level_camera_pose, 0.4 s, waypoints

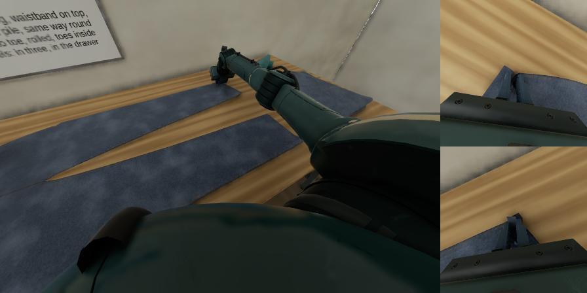R -7 372 772, -19 73 65, 96 -1 28, 12. L -796 371 249, -46 78 43, 68 0 73, 13. Base. Head -30 50. Camera 1210, 0 76 64, 100 0 0
R498593443481573565596499528012 L301593312454578543568500573013 B500500500 E500500

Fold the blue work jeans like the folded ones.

R498593443482574565596499527011 L301593313454579542567500574011
